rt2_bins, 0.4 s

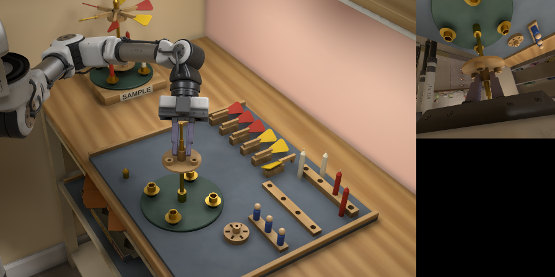R 565 -172 170, -42 -61 -67, 82 -57 1, 19. Base. Camera 69 -1061 973, 43 67 -60, 85 -52 2

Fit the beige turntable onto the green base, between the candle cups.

0 128 128 82 128 128 128 255 128 128 128
